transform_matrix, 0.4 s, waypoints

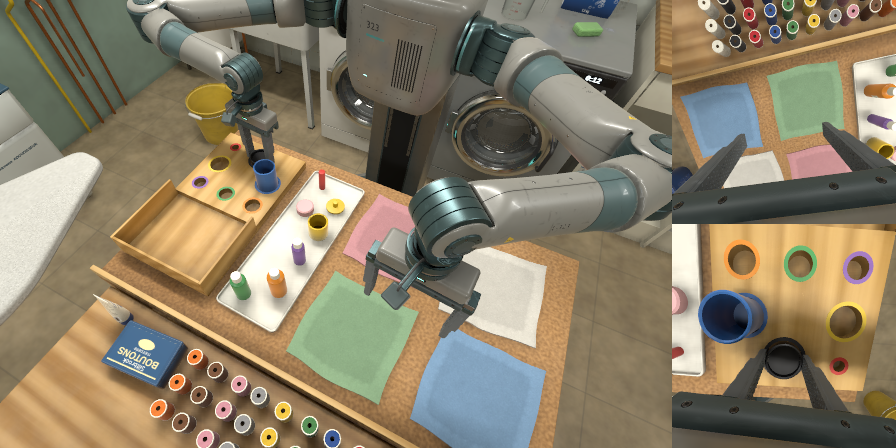R 399 -239 839, 0 0 -100, 0 -100 0, 59. L 658 307 1004, 0 0 -100, 0 -100 0, 128. Base. Camera 921 319 1585, -49 -29 -82, -53 85 2
right matrix: 1.000 -0.001 -0.002 0.399 -0.001 -1.000 -0.001 -0.239 -0.002 0.001 -1.000 0.839; gripper: 0.059
left matrix: 1.000 0.000 -0.001 0.658 0.000 -1.000 0.000 0.307 -0.001 0.000 -1.000 1.004; gripper: 0.128
base: 0.000 0.000 0.000

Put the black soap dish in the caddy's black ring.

right matrix: 1.000 -0.001 -0.001 0.399 -0.001 -1.000 -0.001 -0.240 -0.001 0.001 -1.000 0.842; gripper: 0.072
left matrix: 1.000 0.000 0.000 0.658 0.000 -1.000 0.000 0.307 0.000 0.000 -1.000 1.004
